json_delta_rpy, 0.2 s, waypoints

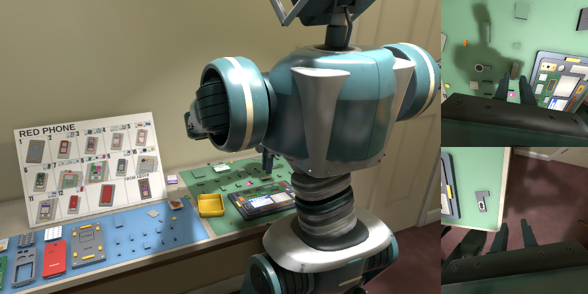R 270 -307 81, 0 0 -100, 40 -92 0, 27. L 416 -97 48, 0 0 -100, -100 8 0, 21. Base. Camera -518 461 656, 84 -34 -44, -37 -93 0

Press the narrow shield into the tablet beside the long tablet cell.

{"right": {"position": {"x": 0.1, "y": 0.0, "z": 0.0}}, "left": {"position": {"x": 0.6, "y": 0.1, "z": -1.5}, "rotation": {"roll": 0.0, "pitch": -0.2, "yaw": 0.0}}, "base": {"forward": 0.0, "left": -0.2, "turn_left": 0.0}}
